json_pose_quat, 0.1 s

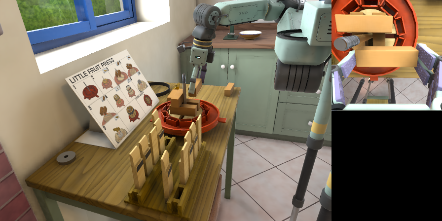R 543 -85 932, 18 -1 -98, 1 -100 1, 98. Base. Camera 329 721 1259, 35 -82 -46, -93 -36 -7
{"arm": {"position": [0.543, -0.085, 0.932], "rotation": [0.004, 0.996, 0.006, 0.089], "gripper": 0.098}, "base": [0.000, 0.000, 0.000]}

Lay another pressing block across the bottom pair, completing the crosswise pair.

{"arm": {"position": [0.546, -0.052, 0.928], "rotation": [0.001, 0.996, 0.001, 0.088], "gripper": 0.089}}
